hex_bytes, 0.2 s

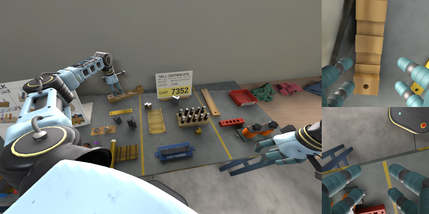R 378 398 111, 0 100 0, -100 0 9, 35, tips 18 -26 131, 19 25 131, -19 25 131, -19 -25 131. L -307 494 566, 0 100 0, 52 0 -85, 57, tips 19 36 131, 19 -37 131, -19 -37 131, -19 36 131. Base. Head 29 50. Camera 580, 0 76 65, 100 0 0

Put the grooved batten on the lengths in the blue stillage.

800800800800800800B1480080080080080080080080080080080080081778F92F7FB7FF8AA7D3800800800800800800800800800800800800800800800800800
